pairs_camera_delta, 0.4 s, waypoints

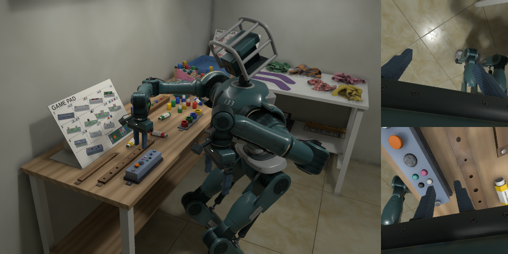R -219 75 1497, -5 89 44, -80 -30 52, 34. L 80 160 1043, -5 89 44, -37 -43 82, 110. Base. Camera 838, 5 -90 -44

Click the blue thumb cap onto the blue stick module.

R: position x=+3 y=-62 z=+141 rotation rx=-0.6 ry=+14.1 rz=+6.4 | L: position x=+0 y=+0 z=+0 rotation rx=-0.1 ry=+0.0 rz=+0.0
